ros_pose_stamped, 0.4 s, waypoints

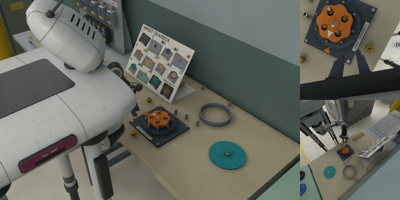R 497 168 97, 21 -29 -93, -81 -58 0, 29. Base. Camera -136 -699 998, 50 61 -62, 76 -65 -2
pose: {position: {x: 0.4970, y: 0.1679, z: 0.0972}, orientation: {x: 0.875, y: -0.448, z: 0.163, w: 0.084}}
gripper: {position: 0.0292}
base: {forward: 0.0000, left: 0.0000, turn_left: 0.000}

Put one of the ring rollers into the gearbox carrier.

pose: {position: {x: 0.4423, y: 0.2528, z: 0.0607}, orientation: {x: 0.918, y: -0.398, z: -0.001, w: 0.001}}
base: {forward: 0.0000, left: -0.0001, turn_left: 0.000}
